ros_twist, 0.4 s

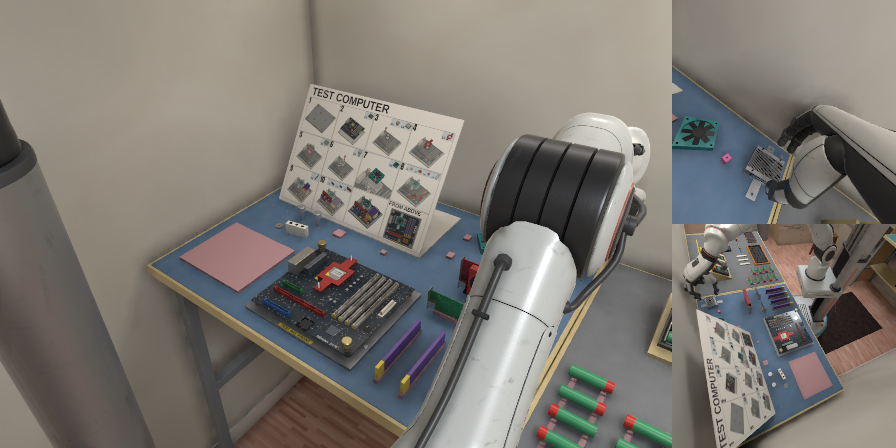R 801 256 71, 3 1 -100, 95 30 3, 65, tips 22 23 177, 34 110 178, 7 109 178, -14 57 94, -30 56 85. Base. Camera -50 -97 667, 49 67 -56, 79 -61 -4

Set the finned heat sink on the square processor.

twist: {linear: {x: -0.007, y: 0.015, z: -0.069}, angular: {x: -0.02, y: 0.03, z: -0.01}}
gripper: {position: 0.073}
thumb: {thumb_x: 0.000, thumb_y: 0.000, thumb_z: 0.000}
index: {index_x: 0.000, index_y: 0.000, index_z: 0.000}
middle: {middle_x: 0.003, middle_y: 0.003, middle_z: 0.001}
ring: {ring_x: 0.000, ring_y: 0.000, ring_z: 0.000}
little: {little_x: 0.000, little_y: 0.000, little_z: 0.000}
cmd_vel: {linear: {x: 0.000, y: 0.000}, angular: {z: 0.000}}
